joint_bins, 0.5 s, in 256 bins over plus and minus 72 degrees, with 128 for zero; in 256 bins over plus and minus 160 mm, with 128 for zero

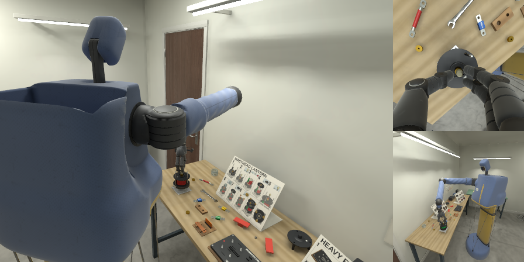R joints 95 22 -120 94 -67 9 -18, 743 -99 1012, -13 -5 -99, -99 1 13, 20, tips 0 -22 177, 15 20 178, -15 20 178. Torso joints 936. Base. Camera -627 -501 1780, 92 21 -32, 23 -97 3

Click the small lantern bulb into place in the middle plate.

129 134 129 140 135 113 133 33 128 128 128 128 128 128 128 128 128 131 128 128 128
